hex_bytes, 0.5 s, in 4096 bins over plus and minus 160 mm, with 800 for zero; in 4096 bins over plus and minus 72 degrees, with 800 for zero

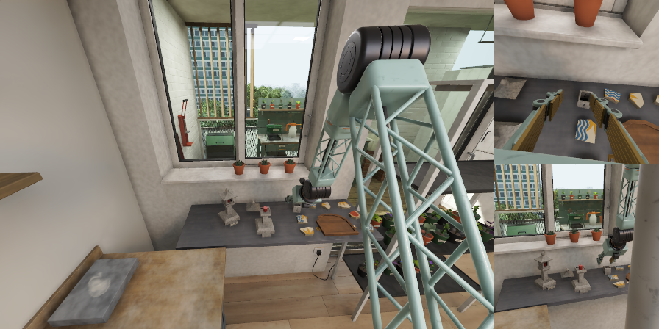R 296 632 820, 1 72 70, 100 1 -2, 72. Camera 751, 0 43 90, 100 0 0

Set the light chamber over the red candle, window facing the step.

7D59299A97C480F83C978
